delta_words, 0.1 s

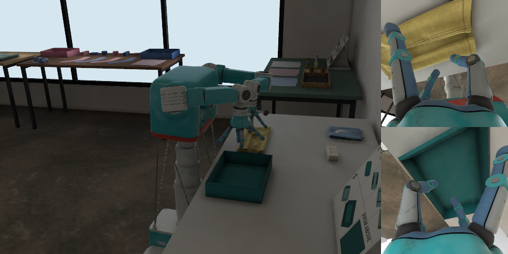R 180 636 1470, -1 100 0, 7 0 -100, 40, tips 0 -27 123, 96 0 108, 0 26 123, -93 0 111. L 258 694 1770, -5 100 4, 15 5 -99, 33, tips 0 23 123, 90 0 114, 0 -23 123, -96 0 108. Base. Camera 781, -1 35 94, 100 4 0

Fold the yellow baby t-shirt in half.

R right 0 open 1t500500500i500500500m500501500r497500497 L down 3 near 22 tipnear 1 cw 7 tipright 1 open 1t500500500i504500496m500500500r500500500 B500500500
